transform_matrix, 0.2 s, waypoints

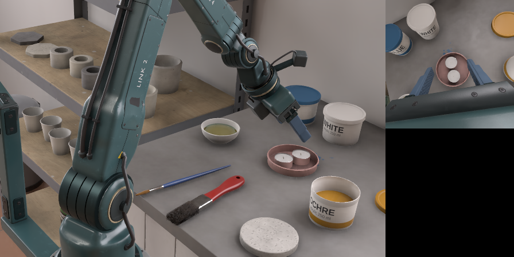R 489 58 93, 60 -15 -79, -24 -97 0, 74. Camera -407 -679 679, 58 67 -47, 77 -63 5
matrix: 0.762 -0.244 0.600 0.489 -0.193 -0.970 -0.149 0.058 0.619 -0.002 -0.786 0.093; gripper: 0.074

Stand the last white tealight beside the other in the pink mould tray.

matrix: 0.836 -0.244 0.491 0.477 -0.212 -0.970 -0.121 0.061 0.506 -0.003 -0.863 0.110
